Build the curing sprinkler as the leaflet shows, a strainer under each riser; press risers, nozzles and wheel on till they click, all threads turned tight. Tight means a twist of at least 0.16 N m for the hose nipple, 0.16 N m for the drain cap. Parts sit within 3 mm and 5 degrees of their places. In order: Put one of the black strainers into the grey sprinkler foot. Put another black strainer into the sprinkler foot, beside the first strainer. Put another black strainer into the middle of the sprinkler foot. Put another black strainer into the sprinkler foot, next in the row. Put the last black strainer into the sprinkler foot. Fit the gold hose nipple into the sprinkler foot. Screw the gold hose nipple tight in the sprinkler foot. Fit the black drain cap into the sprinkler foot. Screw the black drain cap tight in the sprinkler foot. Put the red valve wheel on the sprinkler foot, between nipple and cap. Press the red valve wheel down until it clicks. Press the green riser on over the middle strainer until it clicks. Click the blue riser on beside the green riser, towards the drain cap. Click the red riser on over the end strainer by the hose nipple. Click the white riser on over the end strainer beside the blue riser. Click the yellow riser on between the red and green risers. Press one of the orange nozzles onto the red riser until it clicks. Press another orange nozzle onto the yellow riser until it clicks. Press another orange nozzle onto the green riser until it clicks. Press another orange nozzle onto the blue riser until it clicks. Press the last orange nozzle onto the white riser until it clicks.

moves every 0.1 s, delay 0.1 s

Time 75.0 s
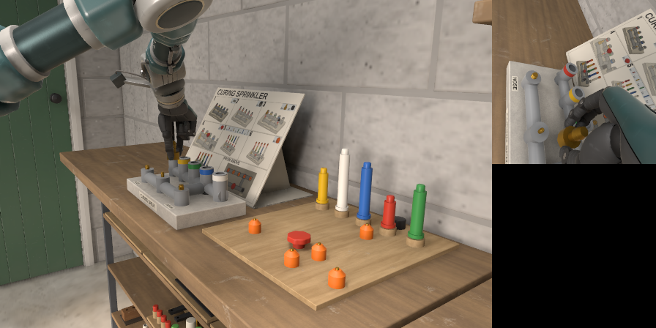C513 R454549485500600500502500600022t515528624i524565625m506565625r490542556l478541551e474477384

R462504541501482500500e510550547
R466507538501485500500e507559545
R471510533501488500500e502562541
R480512524500493500500e497550531
R489512512500496500500e497528517
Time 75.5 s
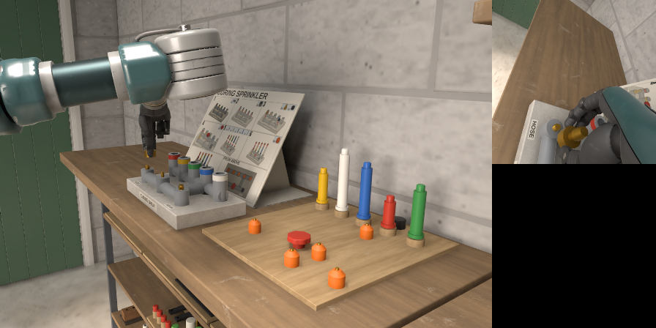C513 R436552505500600500473500596022t515528624i524565625m506565625r490542556l478541551e478503407

R496509503e499510505
Re500501500
R499500499501500500500
hold
hold
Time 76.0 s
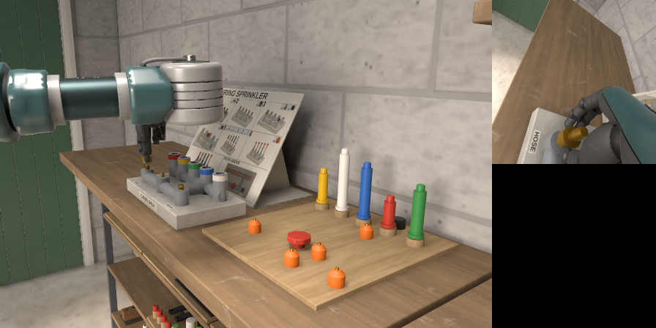C513 R434556508500600500470500595022t515528624i524565625m506565625r490542556l478541551e477510411

hold
hold
R499499498t500510498r500501499
hold
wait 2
R500500498502500501500
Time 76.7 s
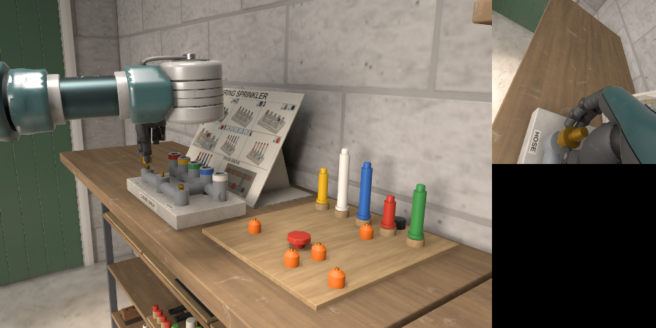C513 R434556508500600500470500595022t514528624i524565625m506565625r490543556l478541551e477509411

R500501498503500502500
R500503497
R499504498
R499506499
R499506499
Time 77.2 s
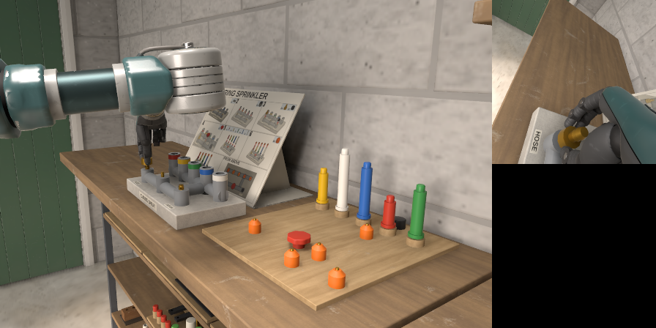C513 R434557508498600503470497595022t514528624i524565625m506565625r490543556l478541551e478506409

hold
hold
hold
Rt502510498
hold
R499499499500505500500t503512497i499491498m500494498
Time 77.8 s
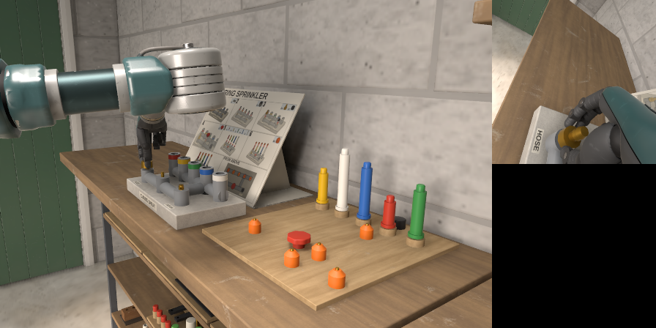C513 R434559508498600503470497595022t514529624i524565626m506566625r490543556l478541551e478506409

R499499499499515500500
R499499498499528500500t503513496
R499500499499540500500i498491497
R499499499499547500500t503512497
R499499500499552500500e482563534
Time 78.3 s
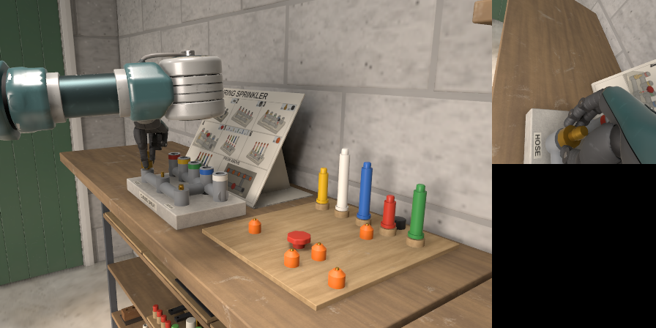C513 R434559508499600502504498600022t514529624i524566626m506566625r490543556l478541551e477510411

R499499500499554500500
R498498499498555499500e465545547
R498498499498550499500e468522542
R498498499499538499500e477504531
R499498498499527499500e488489520
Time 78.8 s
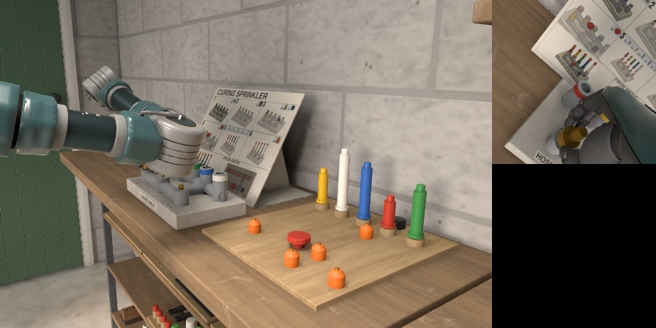C513 R434560508498600501581501559022t514528624i524565625m506565625r490543556l478541551e464534430

R499498498499521499500e495474515
R499499498499520500500e497464513
R499499498500521500500e497462511
R499499498500523500500e493463513
R499499498500525500500
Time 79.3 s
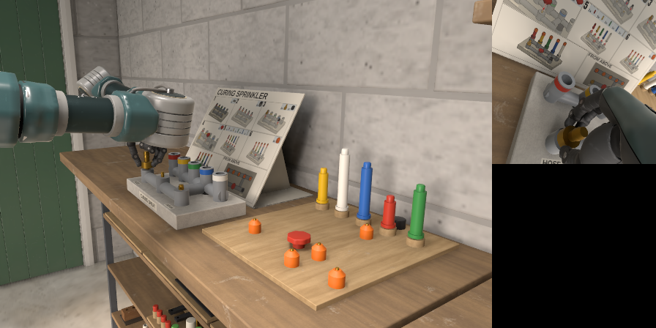C513 R434560508499600501598501521022t515529624i524565625m506565625r490543556l478541551e461521438

R499499498499526500500
R499499498499527501500e484468514
R500499499500536500500e479464516
R500499498500546500500e472468520
R500499498500552500500e469475521
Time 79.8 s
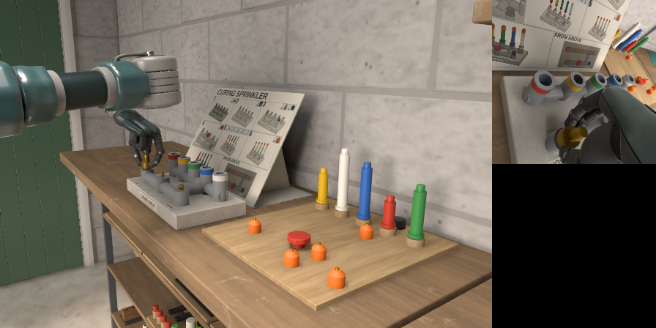C513 R434560508499600500596501472022t515528624i524565625m506565625r490543556l478541551e453505446

R500499499500554500500e469482519
R500498498500554500500e472488517
R500498498500554501500e478496514
R499499498500554501500e484502510
R499499498500554501500
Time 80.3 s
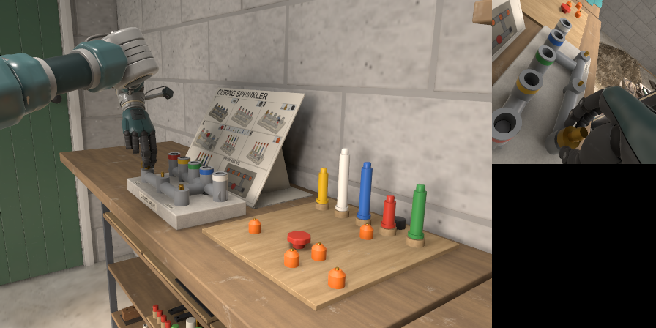C513 R434560509499600500535501406022t514528624i524565625m506565625r490543556l478541551e440496454

R499499498500554500500
R500499498500554501500
R500499498500554501500
R500499498500554500500
R499499498500554500500
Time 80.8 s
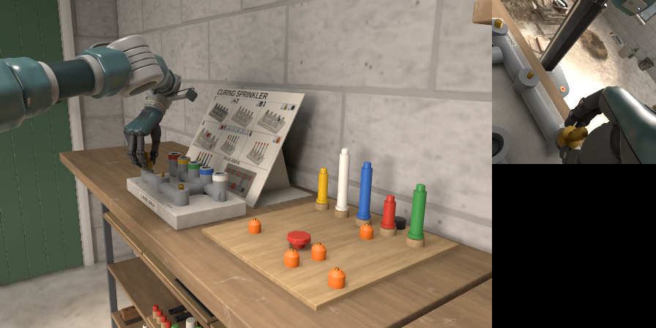C513 R434560509499600500444500417022t514528624i524565625m506565625r490543556l478541551e444500452

R499499498501553500500e543508463
R499499498501545501500
R499498498501534501500
R499499498501519501500
R499499498501507500500
